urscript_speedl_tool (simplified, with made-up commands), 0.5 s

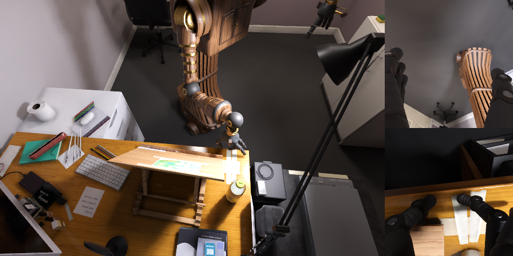R 160 993 474, -6 99 -13, 98 3 -18, 30, tips 0 -28 143, 23 98 133, 0 19 143, -23 98 133. L 668 667 1034, 0 100 0, -78 0 -63, 126, tips 0 76 145, 23 -74 147, 0 -74 147, -23 -74 147. Camera 1752, -3 85 52, 100 3 0

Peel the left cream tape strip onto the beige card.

right: speedl(in_tool([0.002, -0.018, 0.000, 0.00, 0.00, 0.00]), a=5)
right: rq_move(96)
right: set_thumb([0.000, -0.070, 0.015])
right: set_index([0.000, 0.015, -0.012])
right: set_middle([0.000, 0.098, 0.024])
right: set_ring([0.000, 0.013, -0.011])
left: speedl(in_tool([0.000, 0.000, 0.000, 0.00, 0.00, 0.00]), a=5)
left: rq_move(0)
left: set_thumb([0.000, 0.000, 0.000])
left: set_index([0.000, 0.000, 0.000])
left: set_middle([0.000, 0.000, 0.000])
left: set_ring([0.000, 0.000, 0.000])
